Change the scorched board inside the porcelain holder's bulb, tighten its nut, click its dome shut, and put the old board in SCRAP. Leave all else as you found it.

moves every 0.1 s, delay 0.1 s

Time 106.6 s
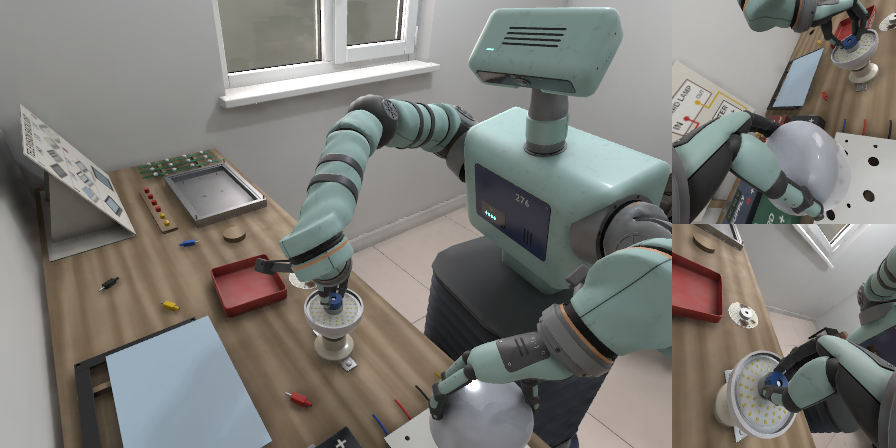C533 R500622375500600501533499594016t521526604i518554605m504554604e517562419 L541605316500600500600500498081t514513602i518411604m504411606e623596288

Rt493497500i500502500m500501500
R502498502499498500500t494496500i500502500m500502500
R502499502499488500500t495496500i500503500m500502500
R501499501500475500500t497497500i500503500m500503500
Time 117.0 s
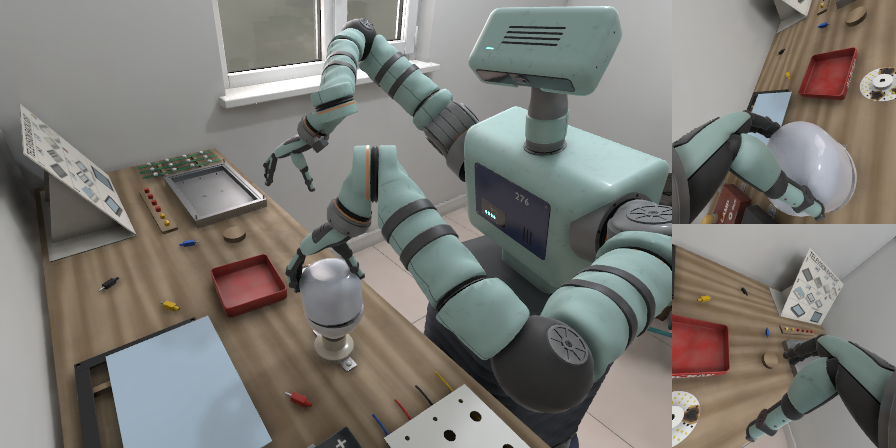C533 R477604443500600500405500533081t513489603i518588605m503589605e516543507 L498612375516599497599484498081t514514602i518412604m504412606e553589316

L505502499500500507500
L505502499500500505500
L504502500500500503500
L503502501
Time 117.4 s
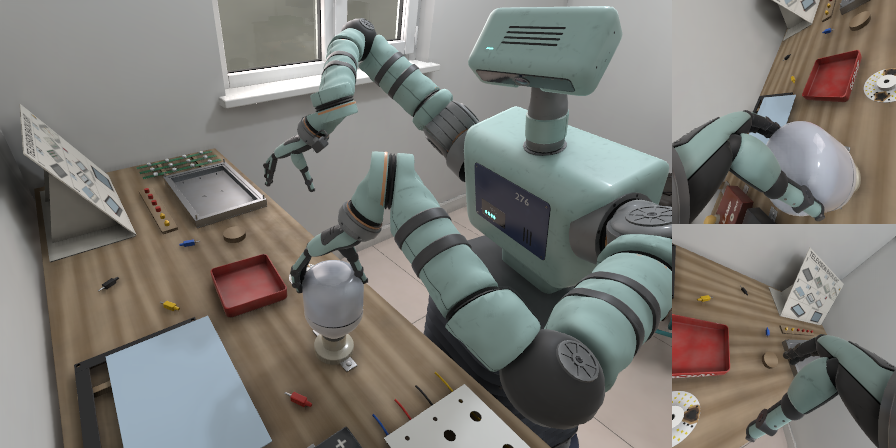C533 R477604443500600500405500533081t513489603i518588605m503589605e516543507 L499613375508600498600492498081t514513602i518412604m504412606e555591314

hold
L502501500
hold
hold
Lt498473503m503516500
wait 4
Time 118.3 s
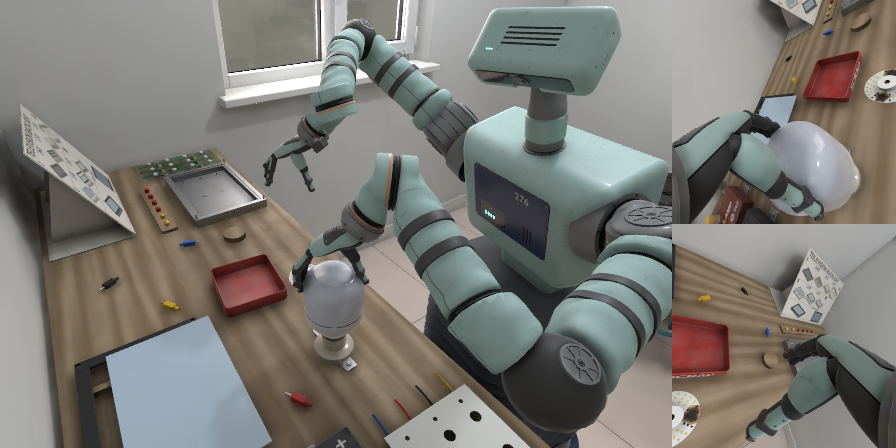C533 R477604443500600500405500533081t513489603i518588605m503589605e516543507 L499613375507600498600493498081t513513602i518412604m504412606e555591314

hold
L502503500
L502504500
L501506500
L501507500
L501508500
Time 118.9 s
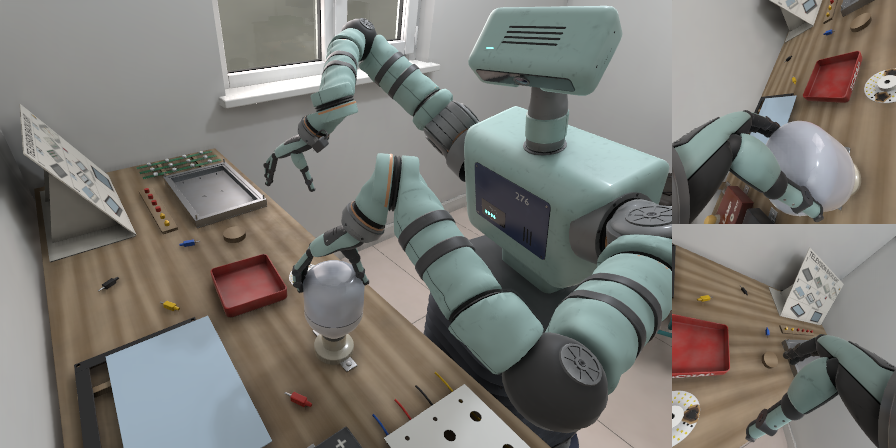C533 R477604443500600500405500533081t513489603i518588605m503589605e516543507 L500613375506600498600494498081t513513602i518412604m504411606e555591314

L501509500t502464503i499525503m499512500
L501509500
hold
hold
